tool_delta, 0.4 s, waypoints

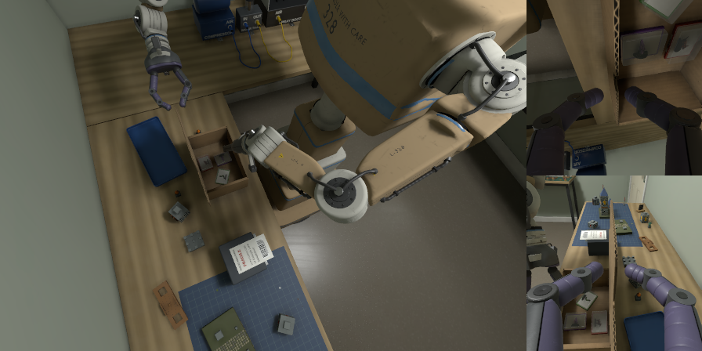R -187 546 411, 32 29 -90, -94 0 -33, 22, tips 0 -19 146, 0 19 146. L -25 742 398, -32 86 40, -91 -16 -39, 21, tips 0 19 146, 0 -19 147. Base. Camera 828, 9 93 36, 100 -10 0

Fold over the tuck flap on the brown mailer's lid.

R500501515500500500501t500500500i500500500 L499499515500500500501t500500501i500500500
